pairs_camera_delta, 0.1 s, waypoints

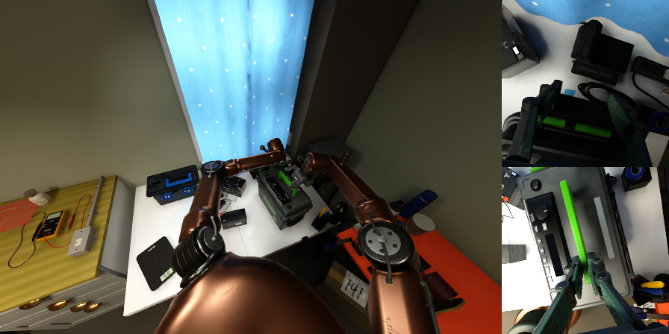R 226 108 893, -12 48 87, 90 -33 30, 10. L 102 19 1122, -11 48 87, 90 -33 30, 79. Camera 1010, 0 -68 -74

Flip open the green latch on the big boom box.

R: position x=+2 y=+2 z=-1 rotation rx=-0.6 ry=-0.3 rz=-0.5 grip=-10 | L: position x=-1 y=+0 z=+1 rotation rx=-0.1 ry=-0.2 rz=+0.1 grip=-11
